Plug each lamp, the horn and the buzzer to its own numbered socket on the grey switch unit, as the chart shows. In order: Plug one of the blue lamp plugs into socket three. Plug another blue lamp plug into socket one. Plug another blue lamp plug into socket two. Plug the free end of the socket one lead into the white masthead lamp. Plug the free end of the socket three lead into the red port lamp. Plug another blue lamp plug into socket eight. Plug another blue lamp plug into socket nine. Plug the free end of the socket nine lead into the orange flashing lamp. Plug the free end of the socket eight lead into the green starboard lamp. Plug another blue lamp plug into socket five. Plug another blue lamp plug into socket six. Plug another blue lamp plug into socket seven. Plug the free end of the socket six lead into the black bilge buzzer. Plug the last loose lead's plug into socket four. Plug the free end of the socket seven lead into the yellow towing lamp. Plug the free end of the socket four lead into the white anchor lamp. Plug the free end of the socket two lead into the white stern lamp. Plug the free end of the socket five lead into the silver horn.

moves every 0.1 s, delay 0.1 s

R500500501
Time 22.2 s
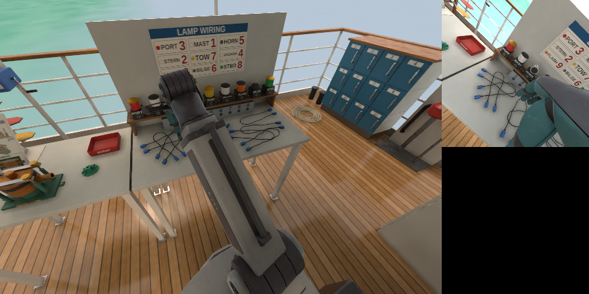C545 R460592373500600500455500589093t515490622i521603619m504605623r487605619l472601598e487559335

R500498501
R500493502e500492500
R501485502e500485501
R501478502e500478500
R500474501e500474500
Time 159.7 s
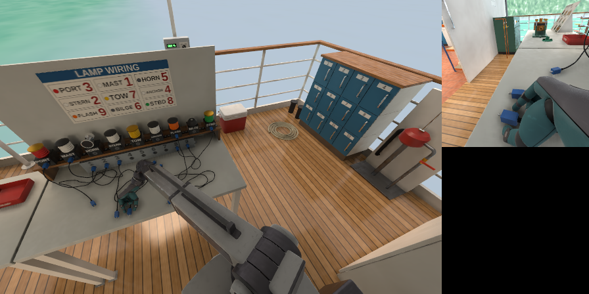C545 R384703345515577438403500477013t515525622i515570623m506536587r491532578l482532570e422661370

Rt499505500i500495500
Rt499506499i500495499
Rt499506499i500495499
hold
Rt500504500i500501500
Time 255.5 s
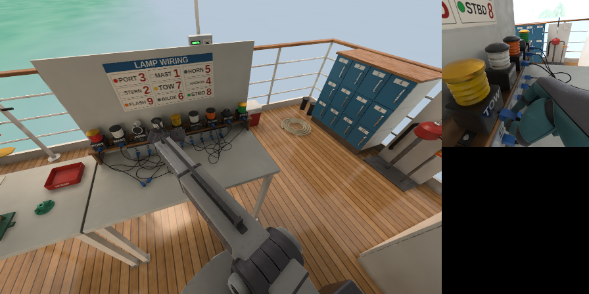C545 R434669453480574564595500530000t518536621i516561622m507533570r492528564l483531556e435633391

R499500504
R499500504
hold
hold
hold
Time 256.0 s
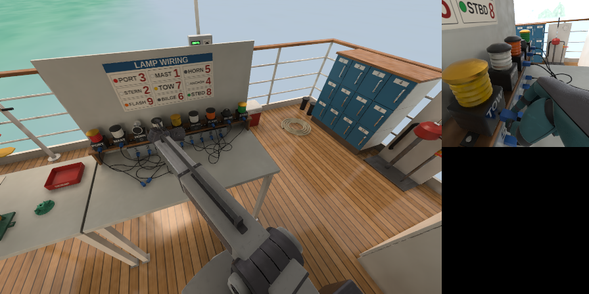C545 R434669455480574564595500530000t516537621i516561622m507533570r492528564l483531556e434633393

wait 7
R498501503
R497501504
R496501505
R496501506
R496501507
R496501508
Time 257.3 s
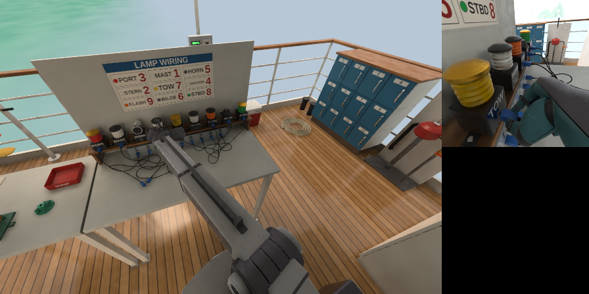C545 R433669455480574564595500530000t515537621i516561622m507533570r492528564l483531556e433634394

R496501508
R495502509
R496502508
Rt507534480
R497503506
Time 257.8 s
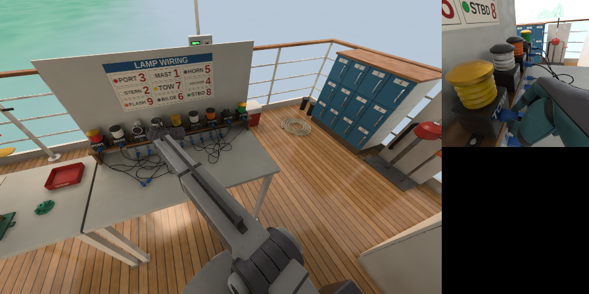C545 R433669457480574564596500530000t513538621i516562622m507533570r492528564l483531556e433633396

R498503503
R499503501
R499502499
R500502499
R500502499
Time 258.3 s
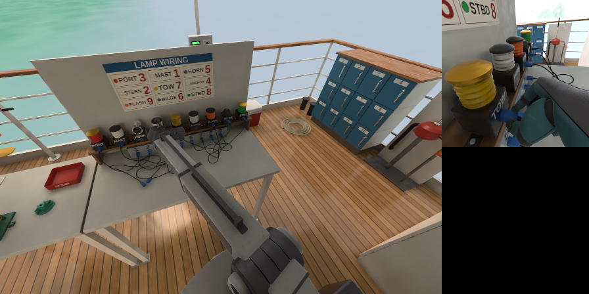C545 R433669456480574564595500530000t515537621i516561622m507533570r492528564l483531556e434633394

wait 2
R499501500t504527486i506470488
R499501501t501510496i502489497r500500499
R499500501t500499500i500501500r500499500
R499498499r499500500
R501492494t500499500r500500499
